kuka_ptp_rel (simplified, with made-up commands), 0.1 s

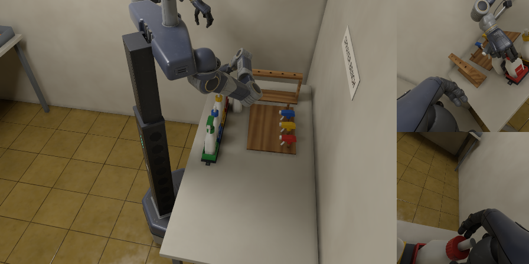R joints -13 54 -65 58 80 -70 -64, 367 191 198, 0 0 -100, -52 85 0, 47, tips 15 16 125, 24 77 125, 6 78 126, -10 40 66, -22 40 59. L joints 96 96 -89 75 130 -80 -73, 381 498 415, 0 1 -100, -65 76 0, 49, tips 15 -15 124, 23 -78 126, 6 -79 125, -10 -40 66, -22 -40 59. Torso joints 701. Base. Camera -326 -1173 1331, 26 66 -71, 92 -39 -3

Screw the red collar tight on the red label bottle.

R: PTP_REL {A1 -0.02, A2 -0.05, A3 -0.01, A4 0.04, A5 -0.05, A6 0.04, A7 0.04}
R: GRIP(27.4)
R: SET_thumb({thumb_x 0.0, thumb_y 8.0, thumb_z 0.0})
R: SET_index({index_x 0.0, index_y -8.0, index_z 0.0})
R: SET_middle({middle_x 0.0, middle_y -8.0, middle_z 0.0})
L: GRIP(49.1)
